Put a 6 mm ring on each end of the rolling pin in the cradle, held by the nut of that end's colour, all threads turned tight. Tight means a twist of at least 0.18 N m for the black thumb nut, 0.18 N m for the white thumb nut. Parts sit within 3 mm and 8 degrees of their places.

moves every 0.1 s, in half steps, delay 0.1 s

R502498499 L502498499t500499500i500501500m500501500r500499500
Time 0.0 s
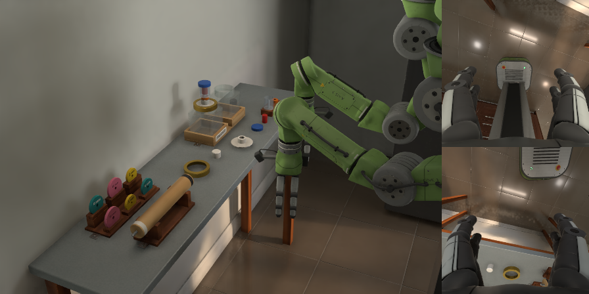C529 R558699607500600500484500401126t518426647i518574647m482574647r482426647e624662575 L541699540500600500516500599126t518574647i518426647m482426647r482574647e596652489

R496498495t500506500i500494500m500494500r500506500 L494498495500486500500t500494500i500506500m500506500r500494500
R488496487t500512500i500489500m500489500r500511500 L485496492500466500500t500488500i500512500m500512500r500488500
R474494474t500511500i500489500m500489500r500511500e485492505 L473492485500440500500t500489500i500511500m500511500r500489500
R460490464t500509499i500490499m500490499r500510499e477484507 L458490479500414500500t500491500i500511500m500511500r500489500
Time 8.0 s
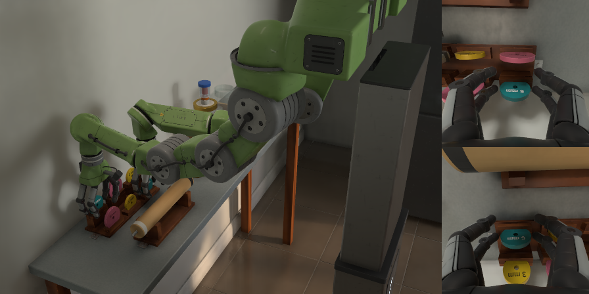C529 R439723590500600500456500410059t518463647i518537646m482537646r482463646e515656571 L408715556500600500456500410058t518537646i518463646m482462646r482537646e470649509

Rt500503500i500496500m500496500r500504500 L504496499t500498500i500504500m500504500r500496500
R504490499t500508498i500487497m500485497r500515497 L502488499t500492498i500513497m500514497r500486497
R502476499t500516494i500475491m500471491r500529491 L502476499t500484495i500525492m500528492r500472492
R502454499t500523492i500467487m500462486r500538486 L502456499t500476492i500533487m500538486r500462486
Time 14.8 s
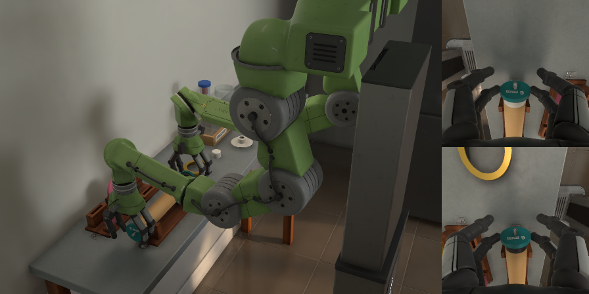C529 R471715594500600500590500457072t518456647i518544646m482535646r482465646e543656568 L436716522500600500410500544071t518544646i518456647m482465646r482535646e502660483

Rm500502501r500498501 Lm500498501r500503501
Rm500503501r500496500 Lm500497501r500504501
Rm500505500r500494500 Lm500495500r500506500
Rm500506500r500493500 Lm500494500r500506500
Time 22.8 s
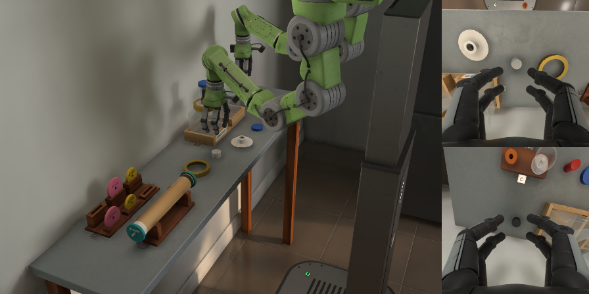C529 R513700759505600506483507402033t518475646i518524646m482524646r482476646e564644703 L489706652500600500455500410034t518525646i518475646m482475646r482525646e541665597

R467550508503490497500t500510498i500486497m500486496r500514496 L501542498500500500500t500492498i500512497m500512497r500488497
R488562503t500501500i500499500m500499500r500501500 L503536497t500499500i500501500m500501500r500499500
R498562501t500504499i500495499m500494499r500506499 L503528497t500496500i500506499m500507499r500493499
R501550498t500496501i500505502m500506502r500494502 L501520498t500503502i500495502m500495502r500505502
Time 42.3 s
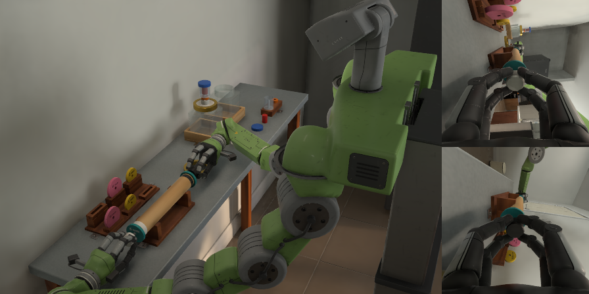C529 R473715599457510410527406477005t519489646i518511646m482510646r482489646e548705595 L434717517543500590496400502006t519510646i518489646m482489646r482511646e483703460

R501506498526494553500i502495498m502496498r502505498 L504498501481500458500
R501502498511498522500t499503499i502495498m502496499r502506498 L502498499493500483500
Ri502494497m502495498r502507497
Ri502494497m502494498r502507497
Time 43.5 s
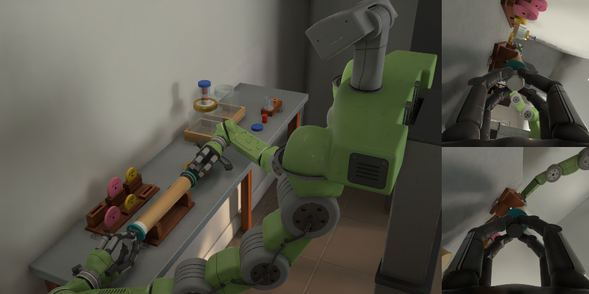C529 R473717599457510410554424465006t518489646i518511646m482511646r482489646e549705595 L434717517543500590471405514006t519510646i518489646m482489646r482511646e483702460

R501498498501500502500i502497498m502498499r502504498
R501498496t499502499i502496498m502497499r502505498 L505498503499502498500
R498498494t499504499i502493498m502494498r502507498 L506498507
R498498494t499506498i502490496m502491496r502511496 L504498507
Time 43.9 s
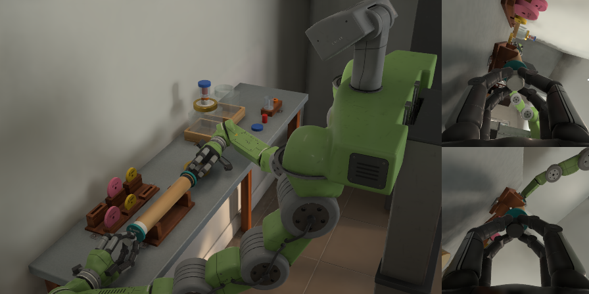C529 R473717598457510410555424465006t519489646i518511646m482511646r482489645e548706594 L434717517544500590470406514006t519510646i518489646m482489646r482511646e483702461

R499498496i502490496m502490496r502511496e498500501 L504498505e497490503
R501498498t499505498i502492496m502492497r502509496 Le496488501
R503496497t499504498i502493497m502494498r502507497 L504496501
Rt499503499i502494498m502495498r502506498e498500501 Le498490501
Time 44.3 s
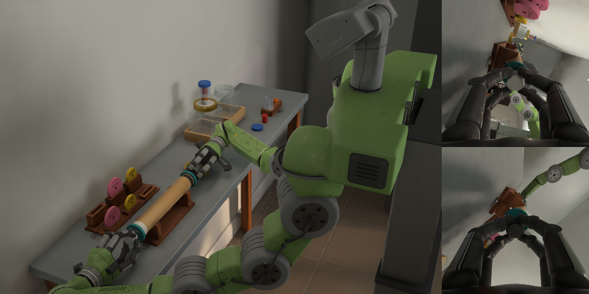C529 R472717598457510410555424465005t519490646i518510646m482510645r482490645e548706594 L434717518544500590470406514006t519510646i518489646m482489646r482511646e483701461

R503498495i502495498m502495498r502506498 L504498501
Ri502495498m502495498r502506498
R503500497t499503499i502495498m502496499r502505498e498500501 L506500500e498490501
R501500498t499502499i502496499m502496499r502505498 Le496488501
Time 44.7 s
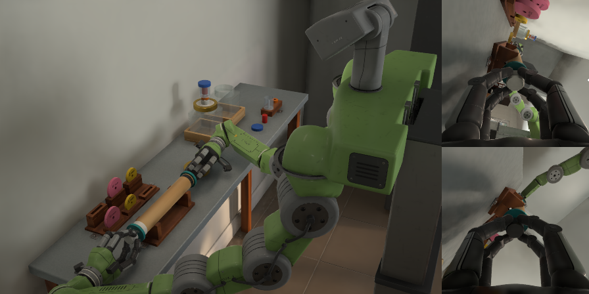C529 R472717597457510410555424465005t519489646i518510646m482510645r482489646e549707593 L435717519544500590470406514006t519510646i518489646m482489646r482511646e483700461

R501500498i502496499m502497499r502505498 L504500501
R501500498i502496498m502497498r502504498e498500501 L502498501e492488502
Ri502496498m502497498r502504498e495498504 L502498501e492486502
R501498496i502496498m502496498r502504498 L503498503e496492501
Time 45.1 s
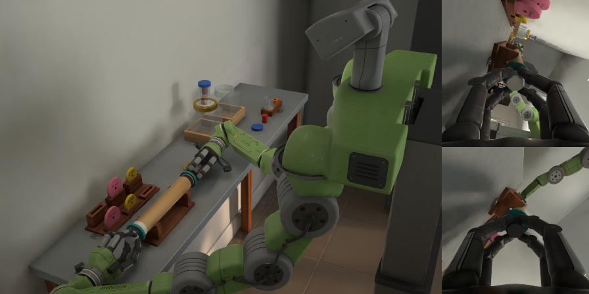C529 R472717597457510410555424465006t518489646i518511646m482511645r482489646e548707593 L435717519544500590470406514006t519510646i518489646m482489646r482511646e482697461

R500496494t500503499i502494498m502495499r502506498e498500501 L505498503e499490502
R500498494t500505498i502492497m502493498r502508497e496500499 L505498503e499490502
R501498496i502492497m502492497r502508497 L505498503e499494502
Rm500493497 Le499498502
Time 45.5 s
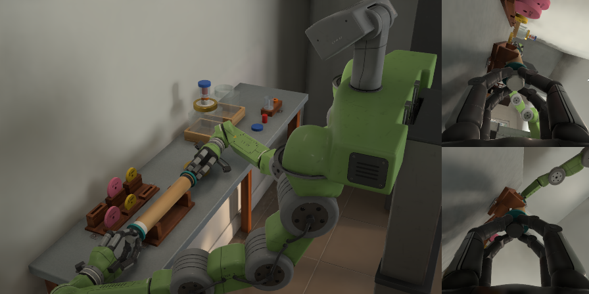C529 R472717596457510410555424465005t519489646i518510646m482510645r482489646e548707593 L435717520544500590470406514006t519510646i518489646m482489646r482511645e482696462

Rt499504499i500494498m500494498r500507498
Lm500504498r500496499
Ri500495498m500495499r500506498
Rt499503499i500496498m500496499r500505498 Lt499497499i500504498
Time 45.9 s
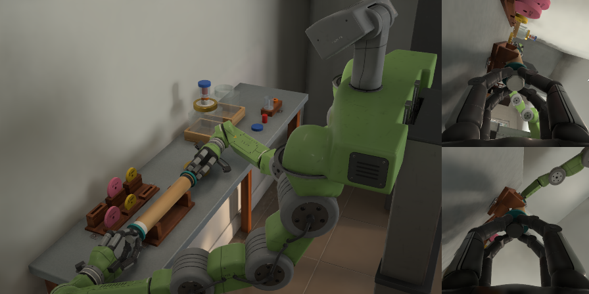C529 R472717596457510411555424465005t519489646i518510646m482510645r482489646e548707593 L435717520544500590470406514005t519510646i518489646m482489646r482511645e482696461

Rt499502499m500497499
Rt500501499i500497499m500498499r500503499 Li500505498m500505498r500495498
Ri500498499
Rm500499500r500502499
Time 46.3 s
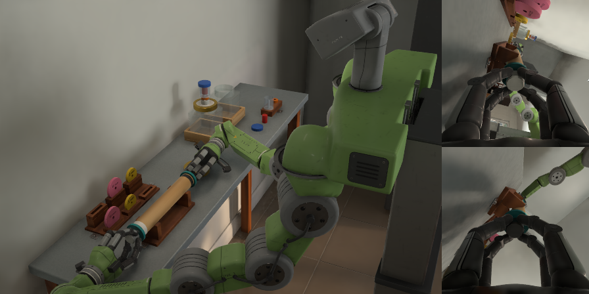C529 R472717596456510411555424465006t519489646i518511646m482510645r482489646e548707593 L435717520544500590470406514005t519510646i518489645m482489645r482511645e482696462

Rt499503499i500495498m500496499r500505498 Lt500497499i500506498m500506498r500494498
Rt499505498i500493497m500494498r500508497 Lt500496499
Ri500492497m500493498
Rr500508497
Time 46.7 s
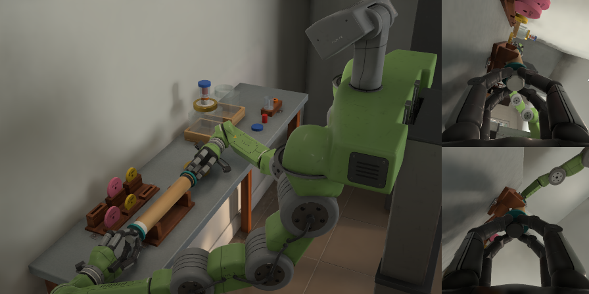C529 R472717596457510411555424465006t519489646i518510645m482510645r482489645e548707593 L435717520544500590470406514005t519510646i518489645m482489645r482510645e482696462

hold
Ri500493498 Lt499498499i500504499m500504499r500496499
R501498498498500494500i500494498m500494498r500507497 L504498501502500506500t499499499i500503499m500503499r500497499
R501498498482504460500r500507498 L504498501518500540500r500498499
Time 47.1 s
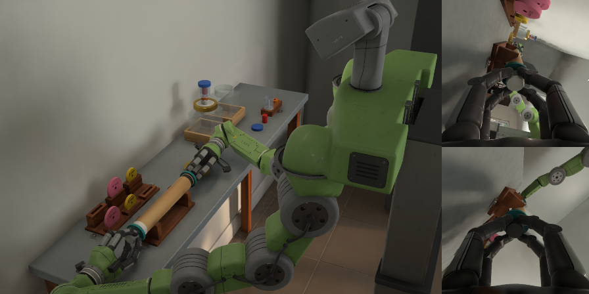C529 R472717596456510411555424465005t519489646i518510646m482510645r482489645e548707593 L435717520544500590471405514005t519510646i518489645m482489646r482511645e482696462

R501498496463508419500t499504498m500495498r500506498 L504498501539500582500i500503499m500503499
R501498496453510397500i500495498 L504498501550500604500t500497499i500505498m500505498r500495498
R501498498449512392500t499503499 L504498501551500608500t500496499i500507498m500507498r500493498
R503498497449512392500t499504498r500507497 L504498501551502608500t500495498i500508497m500508497r500492497
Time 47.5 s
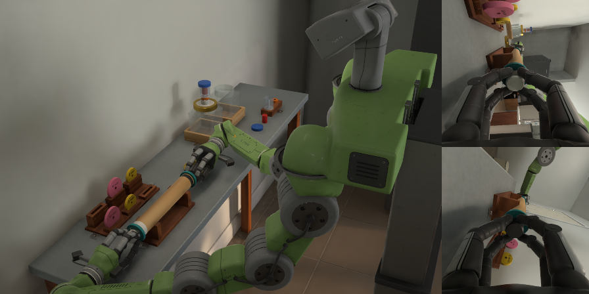C529 R472717596457511410498401489005t519489646i518510645m482510645r482489646e548706593 L435717520543500590530406486005t519510645i518489645m482489645r482511645e484700461

R503498497450512394500t500505498i500494498m500494498r500509497 L504498501553502607500m500507497
R501498498450514394500r500509496 L504498501553500607500t499497499i500507498m500506498r500494498
R503498497449514392500t500505498i500493498m500492497r500510496 L504498501553500607500t499498499i500506498m500505498r500495498
R503498497449512392500 L504498501551500608500i500505498
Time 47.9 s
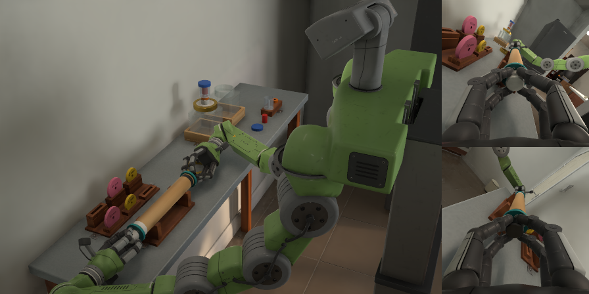C529 R472717596457510410435427523004t519489645i518509645m482510646r482489646e548705593 L435717520544500590581456461004t519509645i518489645m482489645r482510645e484702461

R501498498451512391500 L504498501551500608500m500504499r500496499
R501498498451512391500t499504499i500494498 L504498501551500610500i500505499
R503498497451514391500 L504498501551502610500i500505498m500505498
R503498497452514393500e498482501 L502498501551502608500r500495498e494502502
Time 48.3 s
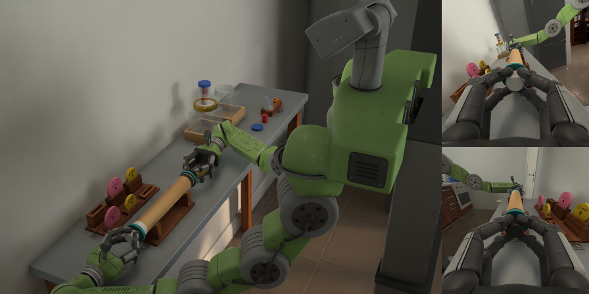C529 R471717596457510410410508543003t519490645i518510645m482510646r482489646e548704593 L435717520543500590581543461005t519509645i518489645m482489646r482511645e485705461

R501498498452512393500t499503499m500492496r500509496 L502498501553500607500
R501498498452512393500t499502500i500495499m500493497r500507497 L504498499553500607500
R501498498452512393500m500493497 L504498499551500608500i500506498m500506498r500494498
R501498498452512393500t500501500m500493497r500506498 L502498499551500608500t500496499
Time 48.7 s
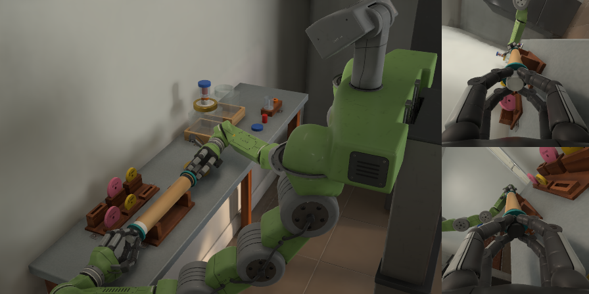C529 R472717596457510410453582532004t519490645i518510646m482511646r482490645e548700593 L435717520544500590520597490005t519510645i518489645m482489645r482511645e484706462

R501498498453512397500i500496498m500494497r500504498e493464506 L502498499549500602500e494500502
R504498501470508434500t500499500i500497499m500495498r500503499 L501498498531500568500
R505498503489502476500i500498499m500496498r500502499 L500498494512500526500t499497499m500505498r500495498
Lt499498499i500504499m500504499r500496499
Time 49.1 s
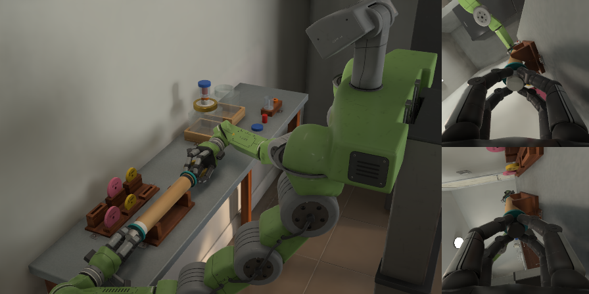C529 R472717596457510410521598501006t519490645i518511646m482511646r482490645e547693594 L435717520544500590453585523005t519509646i518489646m482489646r482511646e484706461

Ri500496498m500495498 Lt499499499i500503499m500502499r500497499
Rt499502500i500494498m500493497r500505499 Li500502499m500502499r500498499
Ri500493497m500492496r500505498 Lt499500500m500501500r500499500
Rt499503499m500491496r500506498 Lm500502499r500498499
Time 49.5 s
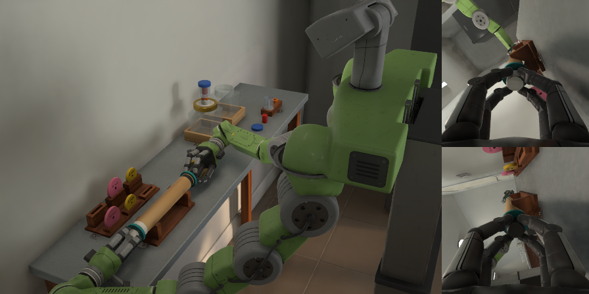C529 R472717596457510410521598501006t519489646i518511646m482511646r482490645e547693594 L435717520544500590452585523006t519510646i518488646m482489646r482511646e484706461

Rt499502499m500493497r500505498 Lt500498500i500503499m500503499r500497499
Rt500501500i500496498m500495498r500503499 Lt500498499
L502498499500500500500m500502499
hold
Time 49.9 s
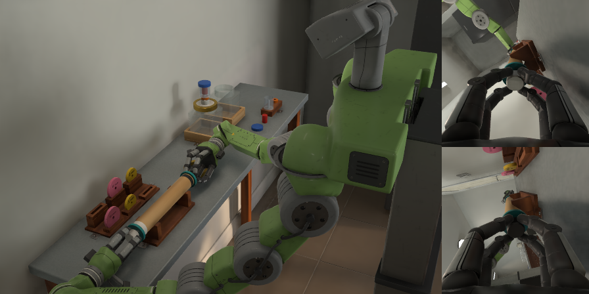C529 R472717596457510410521598501006t519490646i518511646m482511646r482490645e547693594 L435717520544500590452585523006t519510646i518488646m482489646r482511646e484706462

hold
Rt499500500
Ri500496499m500496499r500502500
Rt499500500i500499500m500498500r500501500 Lt499501500i500501500m500500499r500500499
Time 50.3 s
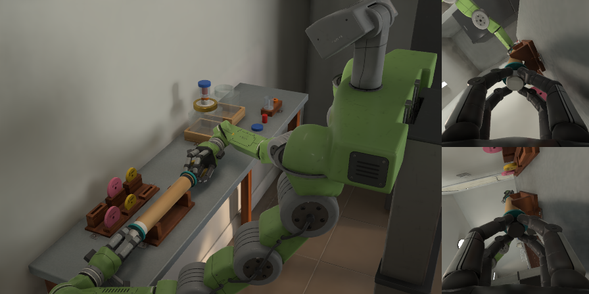C529 R472717596457510410521598501006t519490646i518511646m482511646r482490645e547693594 L435717520544500590452585523006t519510646i518488646m482489646r482511646e484706462

Rt501500500i500501500m500501500r500499500 Lt499505500i500497500m500496500r500504500
Rt500499500 Lt499508501i500493501m500493501r500507501
Rt500498500i500502499m500502499r500498500 Lt500508501m500493501r500507501
Rt500497500i500502499m500502499r500497500 Li500494501m500494501r500505501
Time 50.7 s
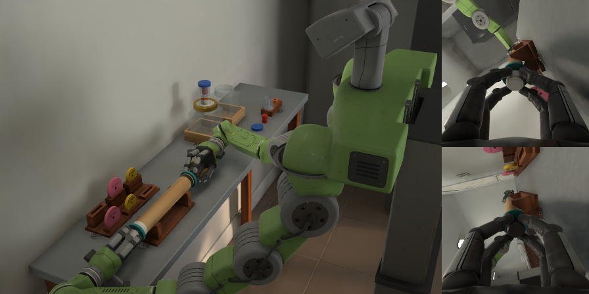C529 R472717596457510410521598501008t519489646i518513647m482513647r482489645e547693595 L435717520544500590452585523016t518516646i518484646m482484646r482516646e484706461

Rt500493500i500506499m500505499r500493500 L504498499i500498500m500498500
Rt500493500i500506500m500507500r500491501 Lr500501500
Ri500506500m500507500r500492501
Ri500502501m500503501r500497501 Lt500499500
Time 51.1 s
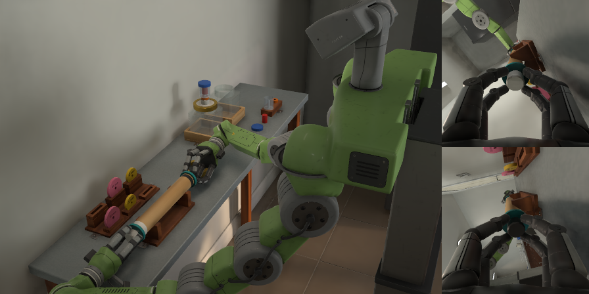C529 R472717597457510410521598501019t519483646i518518646m482517646r482483646e547693595 L435717520544500590452585523023t519520647i518481647m482481647r482519647e484706461

R502498499504500505500t499500500m500500501 L502498499496500495500
R502500499520496540500i500499500r500501500e499498502 L502498499480500460500e498498501
R504500499538490580500r500501500 L504498501461500418500
R503500497547488603500m500499500 L504498501451500398500
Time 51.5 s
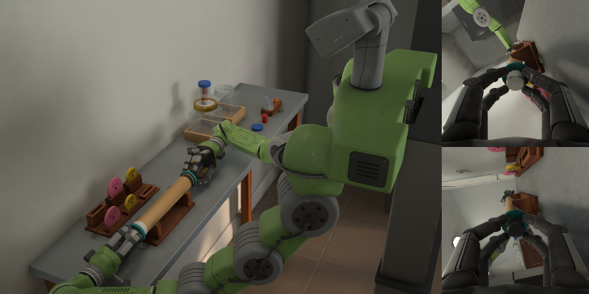C529 R472717597457511410500599512023t518481646i518520647m482520647r482480646e547694595 L435717520544500590472595513022t519519647i518481647m482481647r482519647e485707462

R501500498548488607500 L504498501450500394500
R502500499550488606500 L502498499450500394500
R502498499550488606500 L502498499450500394500
R502498499550488606500 L502498499449500392500
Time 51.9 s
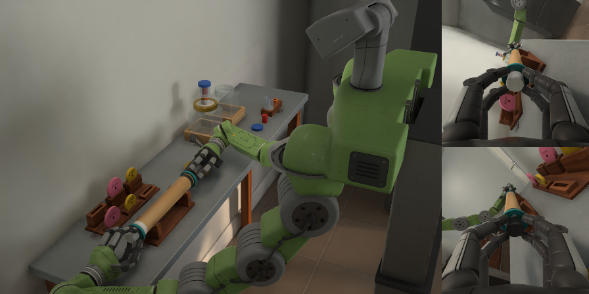C529 R472717597457511410430559541022t518481646i518519646m482519647r482481646e548699594 L435717520544500590548584476022t519519647i518481647m482481647r482519647e484706462

R502498499550488606500 L504498499449500392500
R504498499551486608500 L503498497450500394500
R503498497550486606500 L501498498450500394500
R501498498550488606500 L502498499450500394500
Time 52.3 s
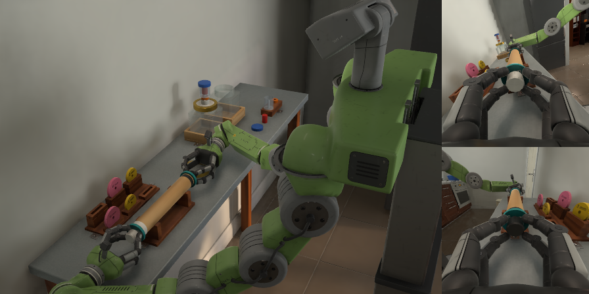C529 R472717597457511410410484541022t518481646i518519646m482519647r482481646e548701594 L435717520544500590588521457022t519519647i518481647m482481647r482519647e484704462

R502498499550488606500 L502498499450500394500
R502498499550488606500 L502500499448500394500
R502498499550488606500 L504500499448500394500
R502498499550486606500 L504498499450500394500
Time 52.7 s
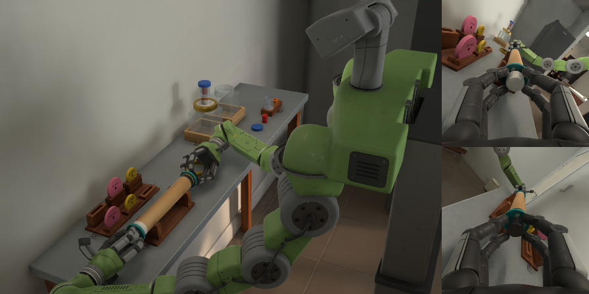C529 R472717597457511411460409508022t518481646i518519646m482519647r482481646e548704593 L435717520544500590563429469022t519519647i518481647m482481647r482519647e484701462

R502498499550486606500 L501496498450498394500
R502498499550488606500 L501498498448500394500
R503500497547488601500 L502498499451500398500
R504498499532492566500 L502498499468500434500
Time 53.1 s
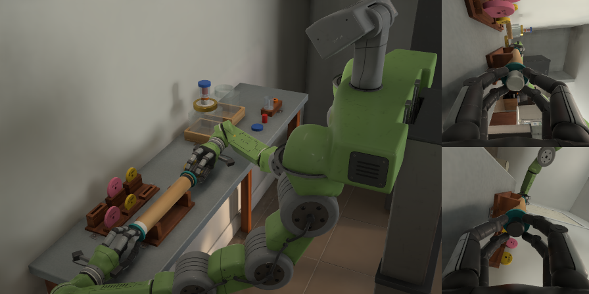C529 R472717597457511410529408475022t518481646i518519646m482519647r482481646e548705593 L435717520544500590499400500022t519519647i518481647m482481647r482519647e483698462

R502498499511498524500 L504498499489500476500
hold
R502498499500500500500
Rt500501501i500498500m500497500r500502500 Lt500497500i500502500m500502500r500498500
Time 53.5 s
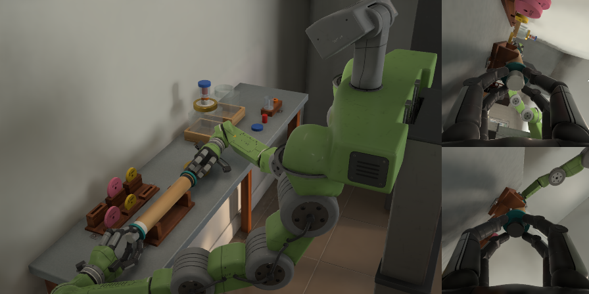C529 R472717597457510410555424465022t518481646i518519646m482519647r482481646e548705593 L435717520544500590470406515021t519518647i518481647m482481647r482519647e482696462

Rt500504501i500495500m500495500r500505500 Lt500495500i500505500m500505500r500495500
Rt500504500m500495500 Lt500495500
Rt500506500i500495500m500494500r500505500 Lt500495500i500505500m500505500r500495500
Rt500502499i500499499m500498499r500501499 Lt500498499i500503499m500502499r500497499
Rt500505498i500493497m500493497r500506497 Lt500495497i500507497m500506497r500493497
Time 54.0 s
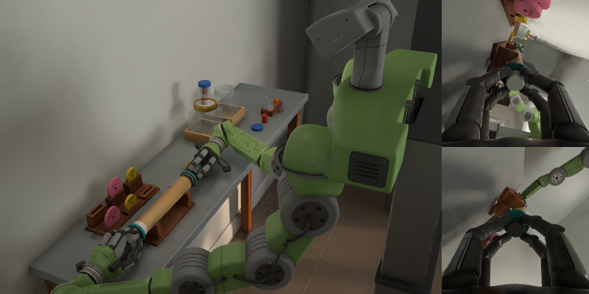C529 R472717597457510410555424465013t518486647i518515647m482514647r482486647e548705593 L435717520544500590470406514012t519513647i518485647m482486647r482514647e482696462

Rt500508496i500488495m500488494r500511495
Rt500509496i500487495m500486494r500513495 Lt500495498i500507497m500506498
R504498499498500494500t500509496i500488495m500486494 L501498498502500506500t500494498i500508497m500506498r500494498
R504498499482504460500i500487494m500486494r500512495 L501498498518500540500t500493497i500510496m500508497r500493497
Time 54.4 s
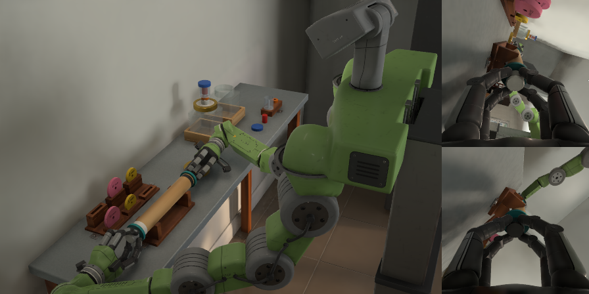C529 R472717596457510410555424465007t518488645i518512645m482512645r482489645e548705593 L435717520544500590471405514010t519513646i518487646m482488645r482511645e482696462

R502498499462510420500i500488495 L501500498539500582500i500511496r500492497
R502498499453512397500r500513495 L501500498550500604500t499492497i500512495m500509497r500490496
R502498499449512392500 L501498498553500607500t499491496i500513494m500510496r500488495
R502500499450514394500 L501498498553500607500t499490496i500514494
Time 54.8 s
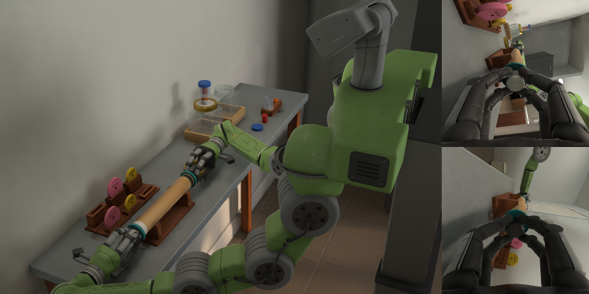C529 R472717596457511410487401494006t519489645i518511645m482511645r482489645e548704593 L436717520544500590540410481008t519512646i518488646m482490645r482510645e484700462

R502498499450514394500e500498500 L501498498551500608500
R502498499450512394500 L501498498550500606500
R502500499450512394500t500509497r500515493 L501498498550500606500
R504500499452514393500 L501498498550500606500
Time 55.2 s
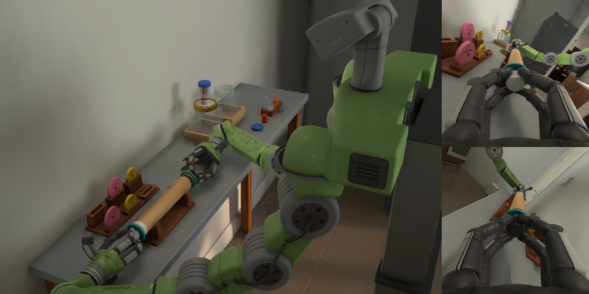C529 R472717596458510410428436527006t519489645i518511645m482510645r482488646e548703594 L435717521544500590585468459007t519511646i518488646m482490645r482509645e484703462

R504500499452514393500e500496500 L501496498553500607500e498500501
R502498499452514393500i500486495m500485494r500514494 L501496498553500607500
R502498499452512393500 L501498498550500606500
R502498499452512393500 L501498498551500608500
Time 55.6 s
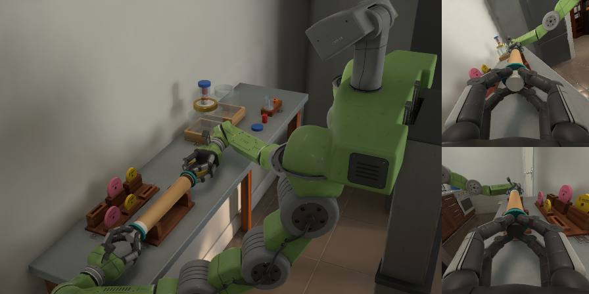C529 R472717596457510410415531544003t519491645i518511645m482511646r482489646e548700594 L435717521543500590570563467007t519511646i518488646m482490645r482509645e485705462

R504498499452512393500 L501498498550500606500
R504498499452512393500e497484503 L501498498548500607500e496498499
R502498499452512393500 L501498498549500609500
R502498499452512393500i500488495m500487494r500512495 L503498497551502608500
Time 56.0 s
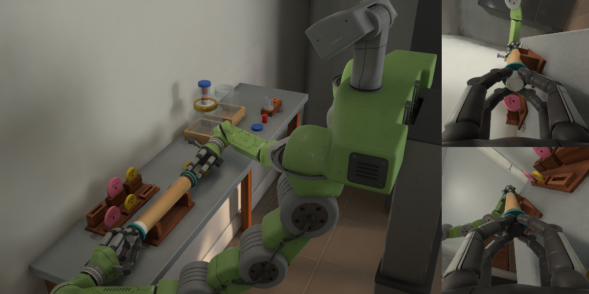C529 R472717596457510410472593524003t519491645i518510645m482510646r482489646e547696594 L435717521543500590499600500007t519511646i518488646m482490645r482509645e485706462

R504498499453512397500i500489495m500488494r500511495 L503498497549502602500
R504498499470508434500t499506498i500490496r500511496 L503500497532500566500
R502498499490504474500m500489495r500510496 L503500497512500526500
Rt499504498i500492496m500491496r500508497
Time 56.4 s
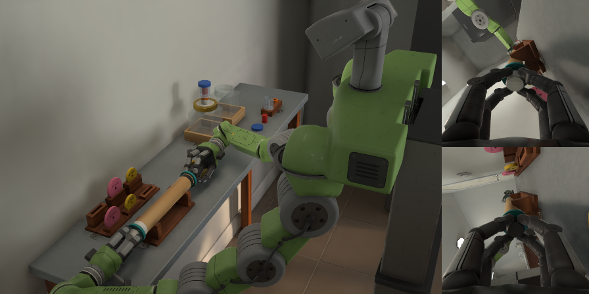C529 R472717596457510410522598501004t519491645i518511646m482510646r482489645e547692595 L435717521544500590452584524007t519511646i518488646m482490645r482509645e485706462

Rt499503499i500494497m500493497r500506498
Ri500495498m500494498r500505499
Ri500493497m500493497r500506498
Rm500492497r500507498
